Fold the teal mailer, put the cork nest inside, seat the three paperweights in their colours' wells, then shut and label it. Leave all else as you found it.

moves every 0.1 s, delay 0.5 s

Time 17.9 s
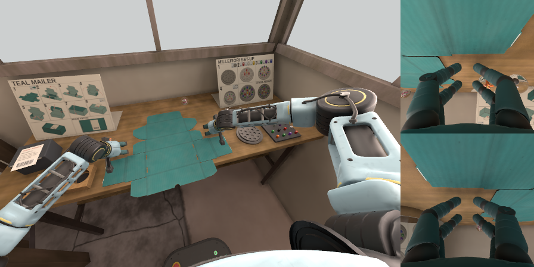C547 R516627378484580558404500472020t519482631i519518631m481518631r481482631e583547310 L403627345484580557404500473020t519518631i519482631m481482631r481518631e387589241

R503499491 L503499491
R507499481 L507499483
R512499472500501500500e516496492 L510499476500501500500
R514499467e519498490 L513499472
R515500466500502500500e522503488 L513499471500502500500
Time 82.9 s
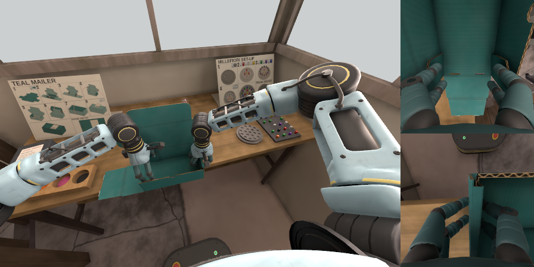C547 R501628328500600500402500479003t519498629i519517628m481517628r481498628e566535313 L447619318504600501521500402092t518555631i519447630m481451631r481549631e391567263

L499494498m500508501r500492501
L496486497500500499500i500503500m500501500r500499500
L493473493501500496500t500501500i500497500m500496500r500504500
L490463490502500493500i500494500m500494500r500506500
L492469490t500504500i500493500m500494500r500506500
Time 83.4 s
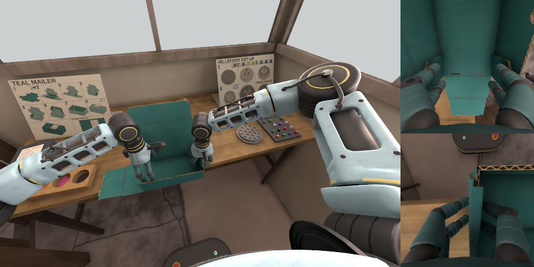C547 R501627328500600500402500479003t519498629i519517628m481517628r481498628e566535313 L448619318503600500521500402091t519555631i519448631m481452631r481548631e391567264

Rt500513493i500475486m500475486r499519488 Lt500505499i500492499m500493499r500508499
Lm500494499
hold
hold
L500499499500500499500
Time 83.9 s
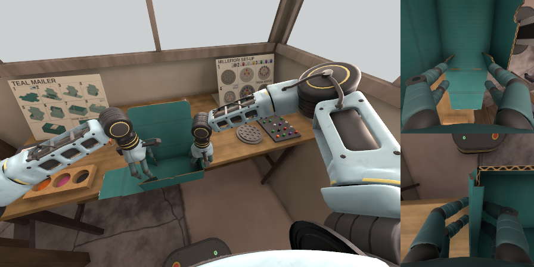C547 R501627328500600500402500479003t519498629i519517628m481517628r481498628e566535313 L446611317507600502521500402073t518547632i519457632m481456632r481544632e388565261

Li500499500
hold
hold
R497492502501500497500t500507497i500487494m500487494r500510495 L483499488503495494500t500488500i500513500m500512500r500488500
R495487505501500495500t500501500i500501500m500499500r500499500 L464499476507491488500
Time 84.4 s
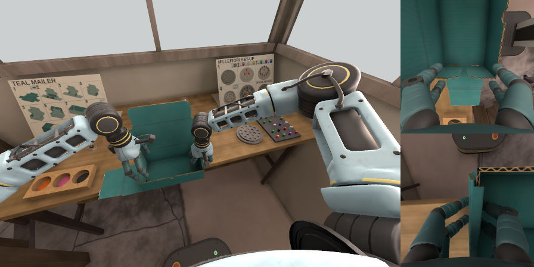C547 R501627328500600500402500479003t519498629i519517628m481517628r481498628e566535313 L445607315510599502521500402086t518551631i519449631m481449631r481551631e387563260

R494489505501500495500t500498500i500502500m500502500r500498500 L450503464509487482500t500488500i500512500m500512500r500488500
R496496501t500496500i500504500m500504500r500496500 L446508460510486481500t500497500i500503500m500503500r500497500
R498503500t500482500i500511501m500511501r500483501 L449516460510486480500t500489499i500516498m500516498r500484498
R501507500t500472501i500526502m500526502r500468501 L453522461510486481500t500497500i500505500m500504500r500496500
R502511500t500461502i500535503m500535503r500461502 L455525460509486481500t500487498i500519497m500519497r500481497
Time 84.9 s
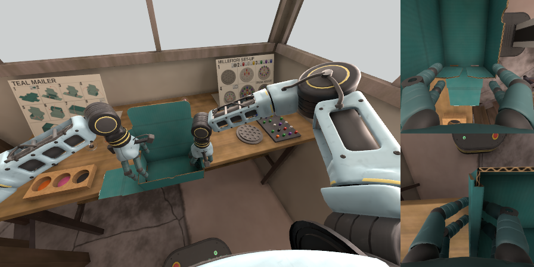C547 R501627328500600500402500479003t519498629i519517628m481517628r481498628e566535313 L444607315511599502521500402086t518551631i519449631m481449631r481551631e385564258

R502514500t500466501i500533502m500533502r500465501 L455526460510486481500t500502501i500496501m500497501r500503501
R501517499i500519500m500519500r500477500 L454527460510485480500
R501517499i500505499m500505499 L455529462510485481500t500506501i500491501m500492501r500508501e513476458
R501513499i500496499m500496499 L460536468510485482500
Ri500494500 L468545474509486483500
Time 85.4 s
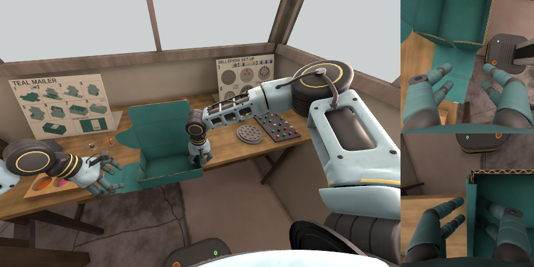C547 R500626330505600501402506479031t519482630i519529629m481529630r481483630e563534314 L423611300536591521541505409049t518534631i519468630m481467631r481533631e372558219

Rt500499500i500494500m500494500 L481555485507490488500
Ri500494501m500494501r500499500 L491557495
Ri500493501m500493501 L500542500
Ri500493501
Rm500493501 L502506500
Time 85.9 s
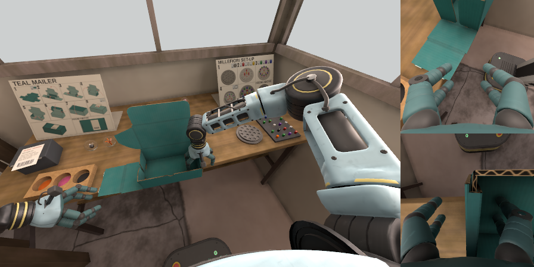C546 R499631331504600501402505479094t519448631i519558631m481558631r481448631e562538316 L405623285554573542560502420054t518535631i519465631m481465631r481535631e376545196

Ri500492502m500493502
Rm500492502
hold
Ri500491502 L502499500
Rm500491502 L503499502
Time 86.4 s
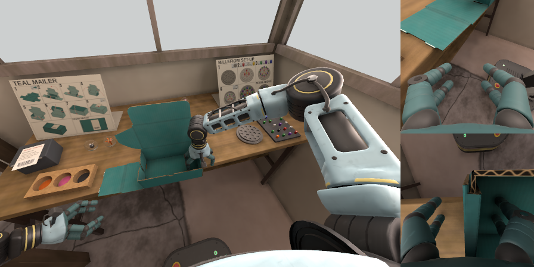C546 R499632331503600501402503479092t519447631i519556630m481555630r481447631e563538316 L400643282558563551567499426055t518536631i519465631m481465631r481535631e374552201

Ri500490502 L507503511500495501500
L513506521500491501500
Ri500490502m500490502 L517504520500491500500
Ri500489502 L517498513
L514489506
Rm500489502 L511481503
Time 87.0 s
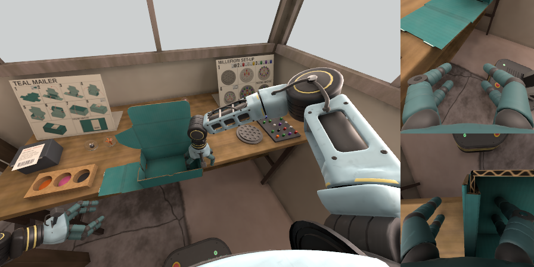C546 R499631331502600501402503479092t519447631i519555630m481555630r481447631e563538316 L400643283557564552567500426055t518536631i519465631m481465631r481535631e374552202

Ri500489502 L509476502
Ri500488502 L509473504
Rm500489502 L508471506504505502500
Ri500489502m500490502 L506471508509511504500
L501473508515518507500
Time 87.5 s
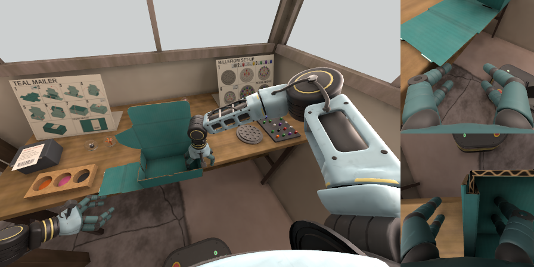C546 R499631331502600501402502479091t519447631i519555631m481555631r481447631e563538316 L406643289552564556573500432055t518536631i519465631m481465631r481535631e374554204

L497476507519523509500
Ri500492502 L497483505515518507500
R504506500i500493502m500493502 L499491502509510504500
L501497501
Ri500494501m500494501
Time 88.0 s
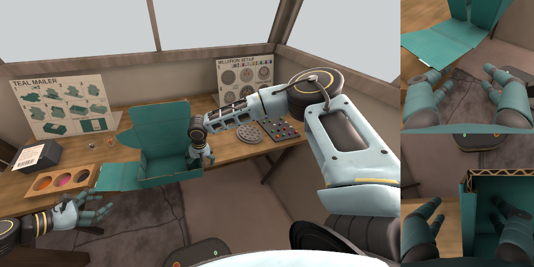C546 R499631331502600501402502479088t519447631i519551631m481551631r481447631e563538316 L409631291554562556568506427055t518536631i519464631m481465631r481535631e374550200

Ri500494501m500494501
Ri500495501
Rm500495501
hold
Ri500496500m500496500
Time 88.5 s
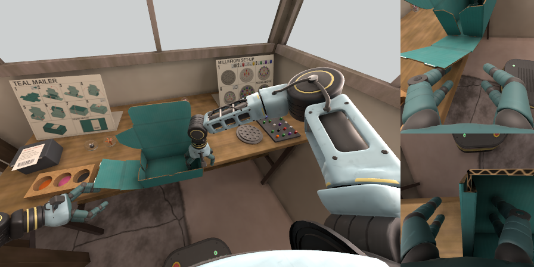C546 R499631331502600501402502479088t519447631i519551632m481551632r481447631e563538316 L408626292560557555553523418055t518536631i519465631m481465631r481535631e375550200

L501499501
Ri500496500
Ri500496501
Ri500497501m500496501
Li500499501
hold
Ri500497501m500496501 L503498501502503502500
L504496503506508504500i500499500
Rm500497501 L506494506510513505500
Ri500498501 L506493507513516506500
L506493507514517506500
L506492508514517507500
L506492509514517507500i500501499
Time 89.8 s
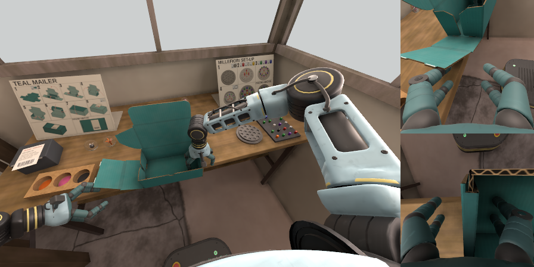C546 R499631331502600501402502479089t519447631i519552631m481552631r481447631e563538316 L408626293561557555551525418055t518536631i519464632m481465631r481535631e374550200

Ri500498501m500497501 L506492509514517507500
L507493510514517507500
L508493511514517507500
Ri500499501 L508493512515517507500
L508493512515517507500
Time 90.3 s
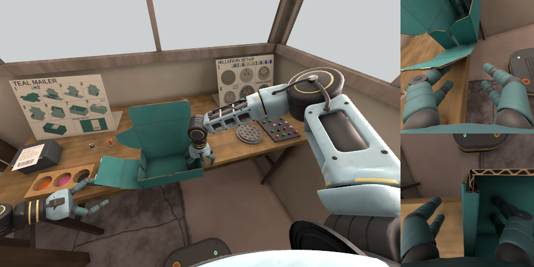C546 R499631331502600501402502479089t519447631i519552631m481553631r481447631e563538316 L410623295568553550529544415056t518536631i519463631m481465631r481535631e374552203

L509493513515517507500
Rm500497501 L510493513514517507500i500499501
L511494514514517507500
L511494515514517507500
L512494515514517507500
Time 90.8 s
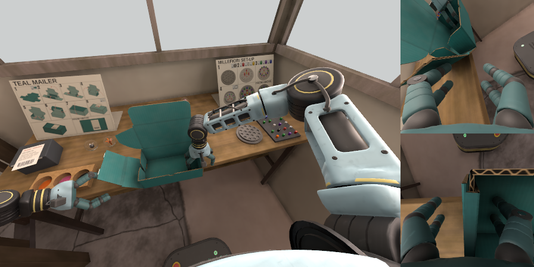C546 R499631331502600501402502479089t519447631i519552631m481553631r481447631e563538316 L413620300575550543502563423054t518536631i519465630m481465631r481535631e373555208

L512494515514517507500
Rm500498501 L513494516514517507500e501504523
L513495516514517507500i500498500e501502524
Ri500500501 L515495516514517507500e502502523
L518495516514516507500
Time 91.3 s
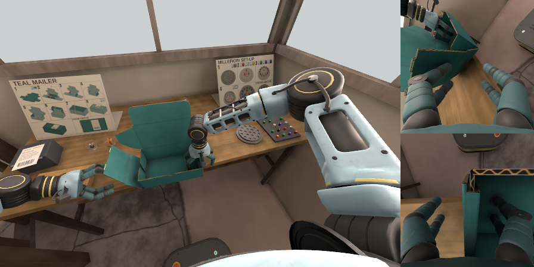C546 R499631331502600500402502479089t519447631i519553631m481553631r481447631e563538316 L417617305580549534478577441054t518536631i519465631m481465631r481535631e372558216

Rm500498500 L521494516514516507500
Ri500499500 L522495516514515507500
L522493514511513506500
L521491510506508505500
Ri500499500 L520489507502503505500
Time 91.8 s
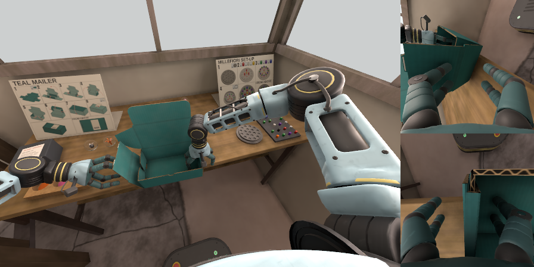C546 R499631331502600501402502479089t519447631i519553631m481553631r481447631e563538315 L422615311583551523458584466055t518536631i519465631m481465631r481535631e372560226

Ri500500501 L520489505500500506500
L521492504498500509500
L523494504497500513500i500499500m500499500
L523497504496500517500m500498500
Rm500498501 L522500504495500521500
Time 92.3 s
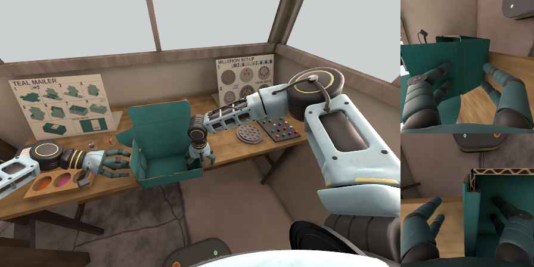C546 R499631331502600500402502479089t519447631i519553631m481553631r481447631e563538315 L431612317582555516446584489055t518536631i519464631m481465631r481535631e374561235

L519503504495500524500m500497500e508482527
L515505503494500527500i500501500m500497501
L512507502494500529500
L509508501494500530500m500498501
L507510502494500529500
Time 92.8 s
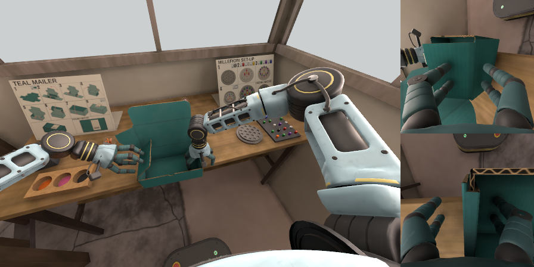C546 R499631331503600500402503479089t519447631i519553631m481553631r481447631e563538315 L439610318571569514433573486055t518536631i519464631m481466631r481535631e375559239

L506512502494500529500m500499500
Rm500497501 L504514501495500526500
L502516500495500523500i500499500e524489531
Ri500499500 L500515500496500517500
L500509500498500510500m500501500
